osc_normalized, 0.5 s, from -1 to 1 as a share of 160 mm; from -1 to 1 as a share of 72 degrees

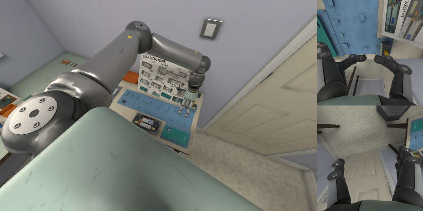R 396 -399 1215, 0 0 -100, 0 100 0, 126, tips 0 -75 145, 23 74 147, 0 74 147, -23 74 147. L 551 82 892, -2 -6 -100, 100 6 -2, 16, tips 0 18 129, 23 -99 132, 0 -16 131, -23 -102 129. Base. Head 33 58. Camera 113 36 1504, 44 29 -85, 55 -84 0

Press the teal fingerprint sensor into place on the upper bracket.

[0.001, -0.002, -0.001, 0.000, 0.000, 0.000, -1.00, 0.000, 0.000, 0.000, 0.000, 0.000, 0.000, 0.000, 0.000, 0.000, 0.000, 0.000, 0.000, -0.353, -0.040, -0.206, 0.010, -0.037, -0.563, 0.77, 0.000, -0.005, 0.002, 0.000, 0.013, 0.018, 0.000, -0.004, 0.000, 0.000, -0.011, -0.005, 0.000, 0.000, 0.000, 0.000, 0.000]
